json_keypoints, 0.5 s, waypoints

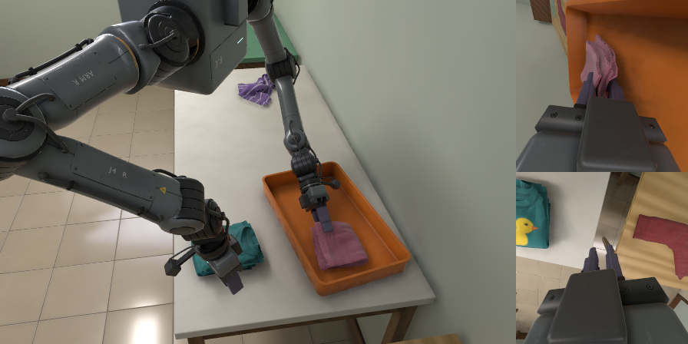R 235 -383 192, 23 12 -97, 81 -58 11, 18. L 378 -22 43, 52 -69 -50, -30 40 -87, 28. Base. Camera 459 -872 933, -25 73 -63, 94 33 0
{"right": {"points": [208.0, -397.5, 308.4, 219.8, -371.6, 190.3, 250.2, -393.5, 194.6]}, "left": {"points": [314.8, 61.1, 103.6, 370.2, -12.1, 22.8, 384.8, -31.2, 64.1]}, "base": [0.0, 0.0, 0.000]}

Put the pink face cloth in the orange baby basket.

{"right": {"points": [207.9, -397.7, 308.4, 219.8, -371.8, 190.3, 250.1, -393.7, 194.6]}, "left": {"points": [302.6, 66.6, 140.6, 352.1, 1.4, 49.7, 369.4, -21.4, 88.0]}, "base": [-0.2, 0.0, 0.000]}
